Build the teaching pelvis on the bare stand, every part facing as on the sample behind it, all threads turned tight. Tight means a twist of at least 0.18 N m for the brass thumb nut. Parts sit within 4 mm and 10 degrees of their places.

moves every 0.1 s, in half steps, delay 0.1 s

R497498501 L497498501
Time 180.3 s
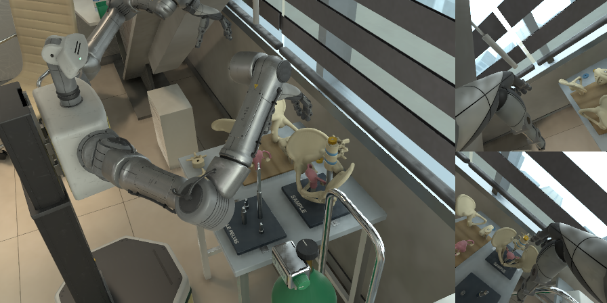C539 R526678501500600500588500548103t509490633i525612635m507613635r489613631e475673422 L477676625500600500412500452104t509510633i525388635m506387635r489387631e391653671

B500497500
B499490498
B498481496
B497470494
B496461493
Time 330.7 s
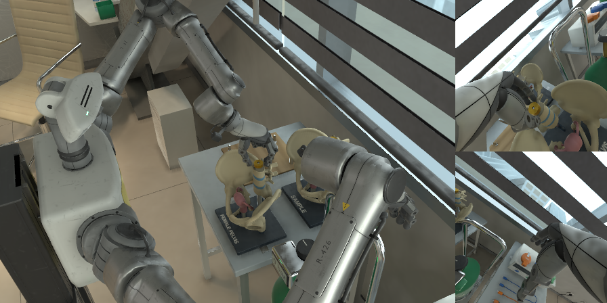C539 R554659390500600500593500537103t509490633i525612635m507613635r489613631e494654318 L508713500505600500401505485033t515474634i525425635m507425635r489457570e444613558

L499498497500384500500e583484392
L499498497502378501500
L498498499502378501500
L496498502502378501500e565520414
L496500502502378501500
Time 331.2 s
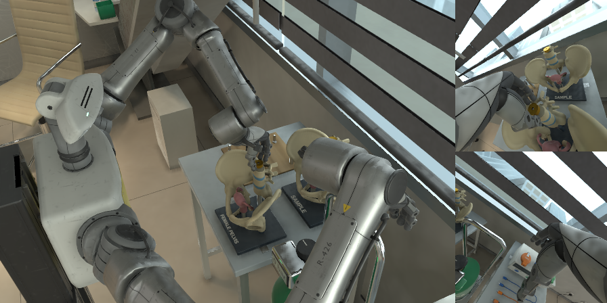C539 R555659389500600500593500537103t509490633i525612635m507613635r489613631e494654318 L508712500502600504463504407033t515474634i525425635m507425635r489456571e462613534

L497500501502378501500
L497500501502378501500
L499500502500378500500e537548484
L499500502500378500500
L496498502499378502500
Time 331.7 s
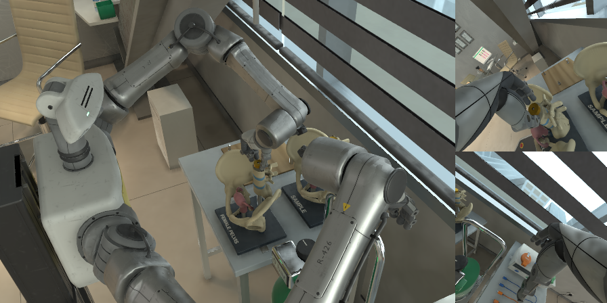C539 R555659390500600500593500537103t509490633i525612635m507613635r489613631e494654318 L508712500497600504564505423033t515474634i525425635m507425635r489456571e472623528

L498498503499378502500e510546536
L498500503498378499500
L498500503498378499500
L497498505497378501500e472518573
L497498505497378501500
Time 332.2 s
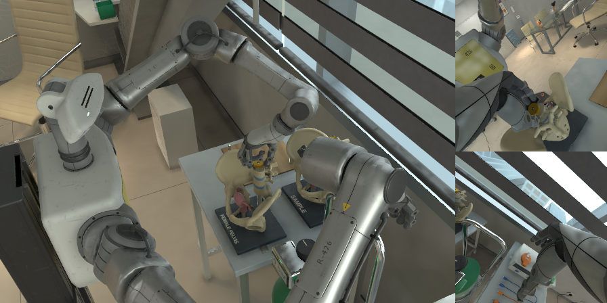C539 R555659390500600500593500537103t509490633i525612635m507613635r489613631e494654318 L508712500495600500598505519033t515474634i525425635m507425635r489456571e470631541

L496498502498378499500
L496498502498376499500e432490587
L498498503497376498500
L498498503497376498500
L495498504497378498500e410470562
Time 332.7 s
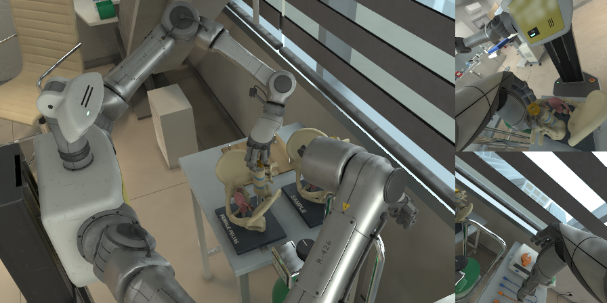C539 R555659390500600500593500537103t509490633i525612635m507613635r489613631e494654318 L508713500498600496530504595033t515474634i525425635m507425635r489456571e452627562

L496496502497378498500
L497496501497376498500
L497496501499376497500
L496498499499378497500
L496496499499378497500
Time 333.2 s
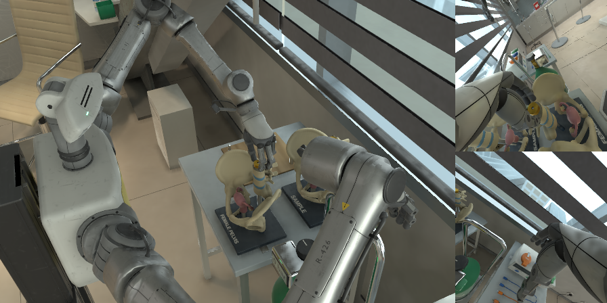C539 R554659390500600500593500537103t509490633i525612635m507613635r489613631e494654318 L508713499503600496431504572033t515474634i525425635m507425635r489456571e435613564

L497496501499378497500t500497500i500501500m500501500
L499496502501378498500t501494500i500504500m500505500e533434397
L498498503501380498500e547466413
L494502506504400498500t500499500i500504500m500505500e551498445
L494504506506426499500i500504500m500504500e548516472
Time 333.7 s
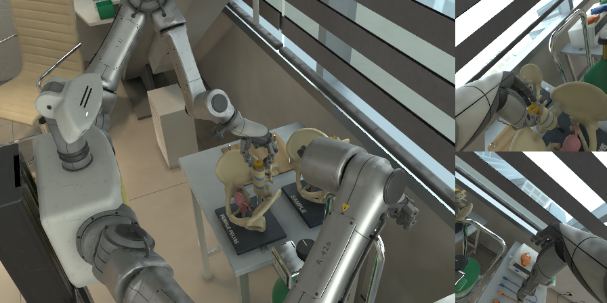C539 R555659389500600500593500537103t509490633i525612635m507613635r489613631e494655318 L508712499505600499402505479025t515471635i525429635m507430635r489456571e441601545

L495502504504460501500t500497499i500499500m500499500e532514485
Lt501491498i500501500m500502499r500500499
L496498502t501485496i499504498m500505497r500500497
L496498502t501484496i499506499m500506498
L498498503500504500500t501485496i499506498m500506498r500500497
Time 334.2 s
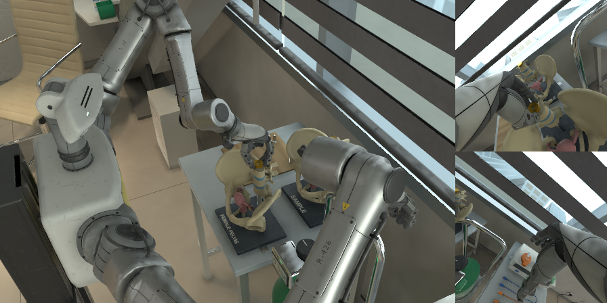C539 R554659390500600500593500537103t509490633i525612635m507613635r489613631e494655318 L508713500505600502407505463021t516467634i525430635m507431635r489456569e445603544

L499498502500528500500t501485496r500500497e489532555
L498498503500558500500t501485496i499507498m500507498r500500497
L499498504498588499500t501484495r500500497
L498498503498608499500t501483495r500499497e443542587
L498498503498620499500t501483495r500499497
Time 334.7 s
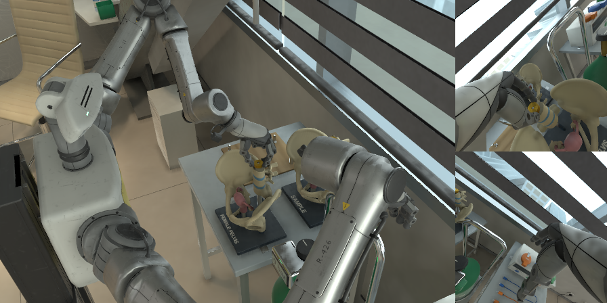C539 R554659390500600500593500537103t509490633i525612635m507613635r489613631e494654318 L508713500505600499402505517020t516467634i525431635m507432635r489456564e436612562

L499498502500622500500t501483495r500499497
L499498502498622499500t501484495m499507497r500499498
L500498500497622501500t501484495e545502470
L498496499497624501500t501484495r500498499e563538485
L497498501501624503500t501482495i500505499m500505498e574576504
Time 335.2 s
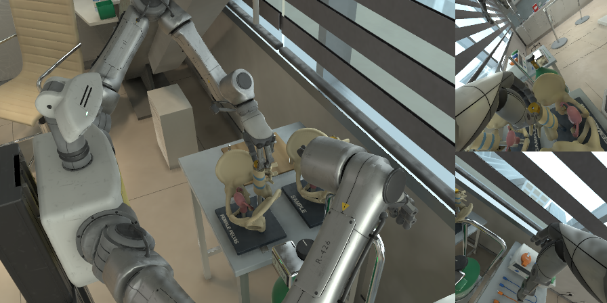C539 R555659390500600500593500537103t509490633i525612635m507613635r489613631e494655318 L508713500503600495469506595020t516468634i525432635m506433635r489454561e440614561

L497498501501622503500t501482495e583600510
L497500501501622503500t501482495e591588484
L496500499502622501500t501483495m500506497
L497498498502622501500t500485495
L494498498503622502500t500486495
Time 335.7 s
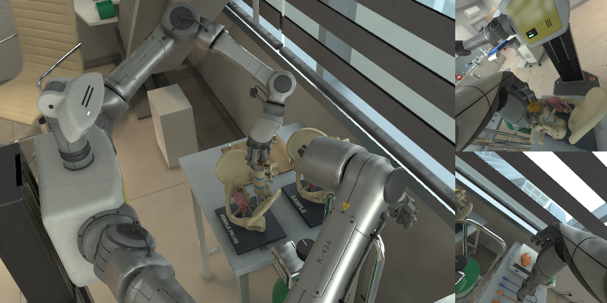C539 R555659390500600500593500537103t509490633i525612635m507613635r489613631e494654318 L508713500498600496560505580019t516466634i526431635m506431635r489453560e456629559

L494498498502622504500t500486495e573516407
L494498498503622502500t500484495
L494498498502622501500t500484495e544486407
L493498500503622499500t500484495
L493498500504622501500t500484495e515468428
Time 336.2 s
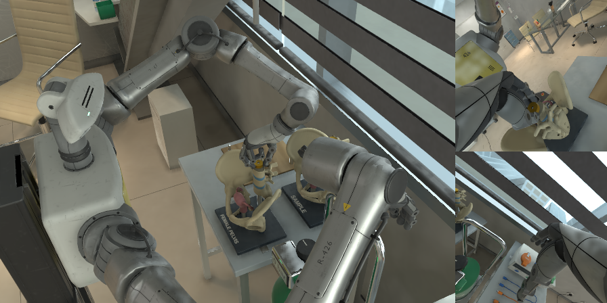C539 R555659389500600500593500537103t509490633i525612635m507613635r489613631e494654318 L508713500495600499599504485019t516467634i526432635m506432634r489453560e471631538

L494498501504624501500t500483495
L494496501503624499500t500483495
L493496503503622499500t500483495m501506498e481456478
L493498503503622499500t500483495
L493498503503622499500t500483495
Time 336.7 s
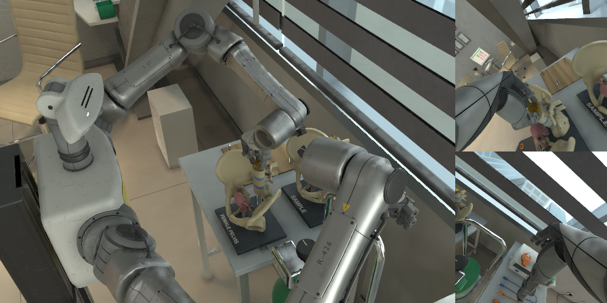C539 R555659389500600500593500537103t509490633i525612635m507613635r489613631e494654318 L508713499499600504524505403019t516468634i526432635m507432634r489453560e469619528

L495496504502622501500t500483495i498504498
L496496502500622500500t500483495
L496498502501622498500t500483495m500505498
L495496504501622498500t500483495
L496496502501622498500t500483495e426502602
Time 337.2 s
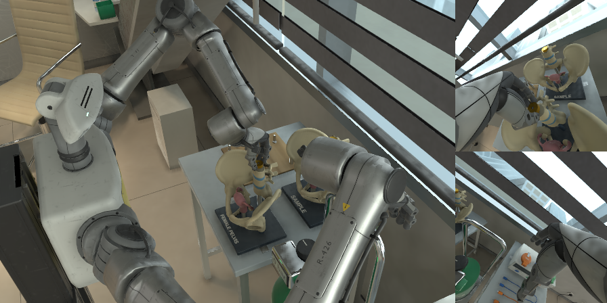C539 R554659390500600500593500537103t509490633i525612635m507613635r489613631e494655318 L508713500503600504426505433020t516467634i525432635m507432635r489453560e456613544

L498496503498622499500t500483495m500506498
L498496503498618499500t500487496i500504499m500505498e416522603
L498496503498598499500t500496499i500501500m500502500
L496496502499572497500t500501500i499500500m500500499
L497496501498540499500i499500500m500499500
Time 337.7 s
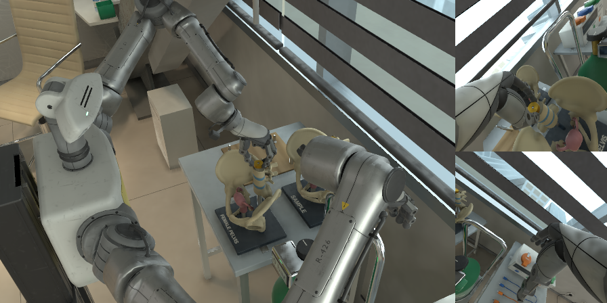C539 R554659390500600500593500537103t509490633i525612635m507613635r489613631e494655318 L508713500504600500401504512021t516468634i526431635m507431635r489453560e441616563

Lt500501500i500499500
Lm500499500
L497498501498500499500t500502500i500497500m500497500
Lt499503500i500497500m500497500
L497500501i500498500
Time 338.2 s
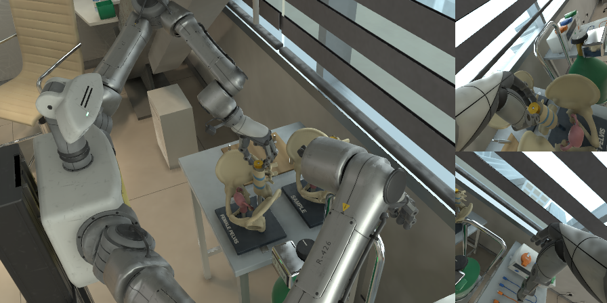C539 R555659390500600500593500537103t509490633i525612635m507613635r489613631e494655318 L508713500505600499403505524027t515471634i525428635m507428635r489453560e437618566

L497500501500496500500t500502500m500499500r500502503
L496500499500472500500i500499500m500499500r500503507
L496498499500442500500t500501500m500499500r500503507e537484460
L498496499500412500500i500499500m500499500r500501506
L499496497500390500500r500500504e579476404
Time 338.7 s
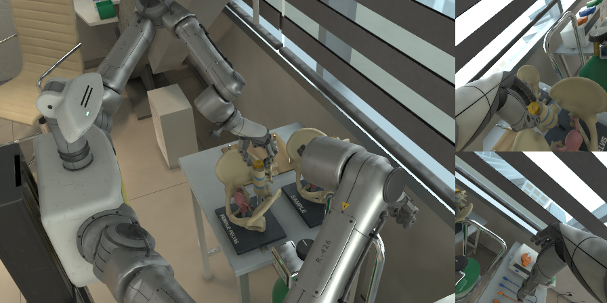C539 R554659390500600500593500537103t509490633i525612635m507613635r489613631e494655318 L508713500504600500401504488032t515473634i525426635m507426635r489456568e443615560

L499496497501380498500i500499500r500500503
L498498499503378499500e585492388
L497498501503378499500
L496498502502378501500
L496500502502378501500e559532431
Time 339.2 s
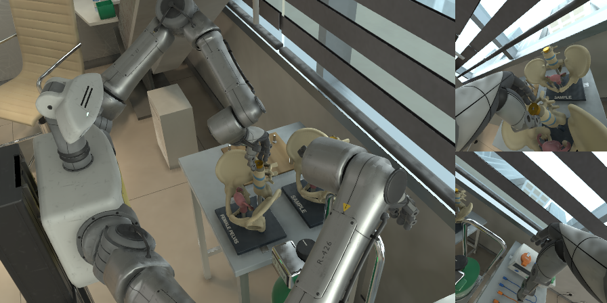C539 R555659389500600500593500537103t509490633i525612635m507613635r489613631e494654318 L508712500502600504462505407032t515473634i525425635m507425635r489456571e462615536

L499500502502378501500
L500498500502378501500
L499498502499380502500e537550484
L498500503499380502500
L496500502500380500500
